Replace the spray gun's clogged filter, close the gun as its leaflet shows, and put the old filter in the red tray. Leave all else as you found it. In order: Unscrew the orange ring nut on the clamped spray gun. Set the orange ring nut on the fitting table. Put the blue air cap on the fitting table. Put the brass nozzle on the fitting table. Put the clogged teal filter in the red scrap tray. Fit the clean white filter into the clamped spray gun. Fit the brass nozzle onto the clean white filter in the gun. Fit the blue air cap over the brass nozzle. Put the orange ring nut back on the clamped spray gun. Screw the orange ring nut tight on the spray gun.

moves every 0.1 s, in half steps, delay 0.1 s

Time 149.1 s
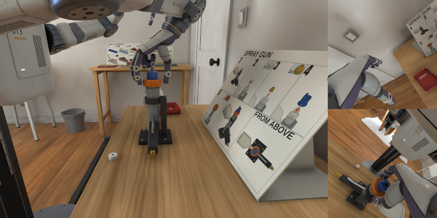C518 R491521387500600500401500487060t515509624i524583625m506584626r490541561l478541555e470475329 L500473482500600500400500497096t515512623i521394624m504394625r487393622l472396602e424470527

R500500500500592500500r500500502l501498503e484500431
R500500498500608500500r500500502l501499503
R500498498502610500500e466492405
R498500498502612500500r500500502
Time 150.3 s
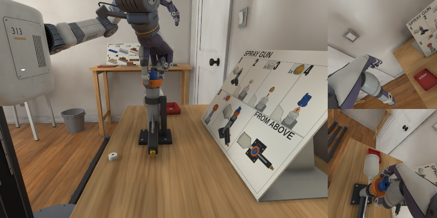C518 R491521387500600500542500591058t515511624i524583625m506583625r490541566l479539559e448457292 L500473482500600500400500497096t515512623i521394624m504394625r487393622l472396602e424471527

R498500500500570500500
R498500500500570500500e486438545
R500500500500568500500e507480530
R502500500500572500500e526512522
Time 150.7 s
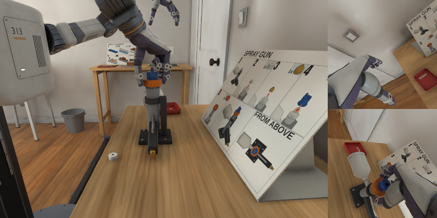C518 R491521387500600500581500559058t515511624i524583625m506583625r490541566l479539559e442440301 L500473482500600500400500497096t515512623i521394624m504394625r487393622l472396602e424470527

R502502500500588500500e536508543
R502500502500604500500
R500500504500612500500e525468606
R500500504500612500500
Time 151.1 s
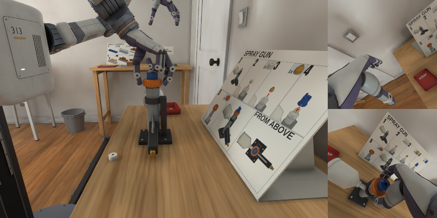C518 R491521387500600500600500496058t515511624i523583625m506583625r490541566l479539559e448440310 L500473482500600500400500497096t515512623i521394624m504394625r487393622l472396602e424470527

R500500502500612500500
R500500500500612502500
R500502498500610502500
R498502500498612502500
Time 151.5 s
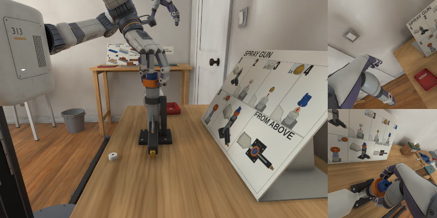C518 R491521387500600501565500424058t515511624i523583625m506583625r490541566l479539559e453437332 L500473482500600500400500497096t515512623i521394624m504394625r487393622l472396602e424471527

R498500502498610502500
R498500502500596500500e516522547
R500502500500556500500
hold
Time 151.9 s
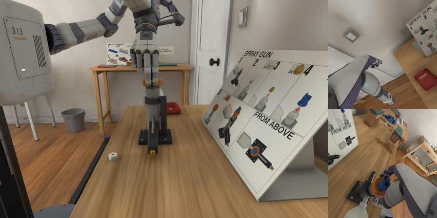C518 R491521387501600500497500400058t515511624i523583625m506583625r490541566l479539559e457442345 L500473482500600500400500497096t515512623i521394624m504394625r487393622l472396602e424471527

hold
hold
Rt500509500i500492500m500492500
Rt500505500i500498500m500498500
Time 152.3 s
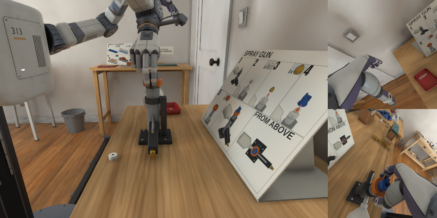C518 R491521387500600500495500400057t515511624i523583625m506583625r490541566l479539559e458442346 L500473482500600500400500497096t515512623i521394624m504394625r487393622l472396602e424471527

Rt500501500i500499500
Rt500504500i500498500m500498500
Rt501518497i499490499m500490498r500500498l500500498
Rt502531493i499484497m500484496r500500497
R500500500500488500500t503535491i499483497m499484495l501500497
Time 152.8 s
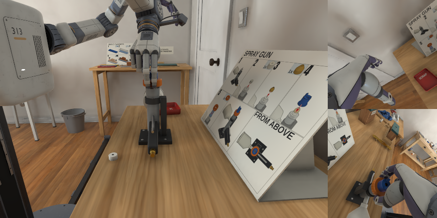C518 R491521387500600500495500400049t515515624i523578625m506578625r490541566l479539559e458442346 L500473482500600500400500497096t515512623i521394624m504394625r487393622l472396602e424471527

R500500500500446500500t502535490i499482496m499483495r500500497
R500498498500408500500r500500497l501501498e482474459
R500498498500392500500l501501498e486484435
R500498500500390500500r500500497l500500498e495504414
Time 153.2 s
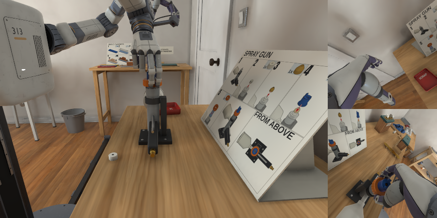C518 R491521387500600500531500405046t516516624i524577625m506577625r490541562l479539556e456440342 L500473482500600500400500497096t515512623i521394624m504394625r487393622l472396602e424470527

R500498500500390500500l500500498
R500498500502390500500
R500498500502390500500i498483497r500501497l500501498e479518393
R500498500500390500500
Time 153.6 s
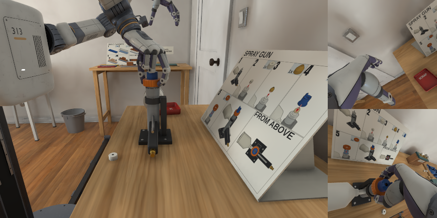C518 R491521387500600500585500448046t516516624i524577625m506577625r490540559l479540554e454441322 L500473482500600500400500497096t515512623i521394624m504394625r487393622l472396602e424471527

R500498500500390500500e473540394
R500498500500394500500
R500498500502406500500r499501499l500501499
R500498500502414500500e485542443
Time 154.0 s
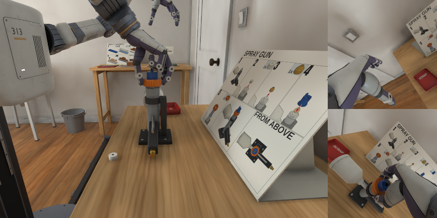C518 R491521387500600499594501535046t515516624i524577625m505577625r490541557l479541552e449449300 L500473482500600500400500497096t515512623i521394624m504394625r487393622l472396602e424471527

R500498500500420500500
R500498500500424500500
R500498500500424500500
R500498500500420500500
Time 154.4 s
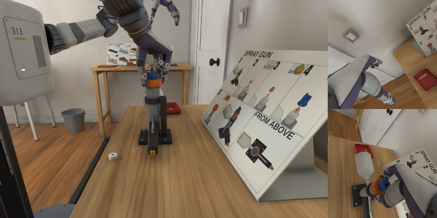C518 R491521387500600500557501582046t515516624i524577625m505577625r490542556l478542551e448459291 L500473482500600500400500497096t515512623i521394624m504394625r487393622l472396602e424471527

R500498500500414500500
R500498500500410500500
R500498500500402500500
R500498500500392500500e552536564
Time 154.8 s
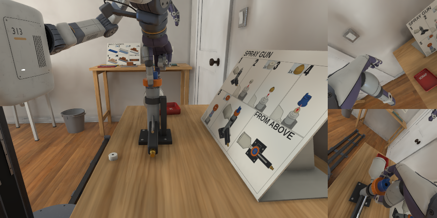C518 R491521387500600500500500600046t516516624i524577625m505577625r490542556l478542551e454472292 L500473482500600500400500497096t515512623i521394624m504394625r487393622l472396602e424471527

R500498502500390500500
R498496502500388500500e548512588
R498496500500388500500
R498496500500390498500e536500595
